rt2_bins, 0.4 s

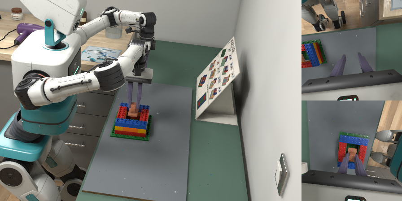R 391 13 118, 0 0 -100, -100 0 0, 22. L 400 290 137, 0 0 -100, -1 100 0, 48. Base. Camera 517 -1508 1024, -3 87 -50, 99 9 9

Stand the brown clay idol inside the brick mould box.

0 128 128 95 128 128 128 217 128 128 128 128 128 128 159 128 128 128
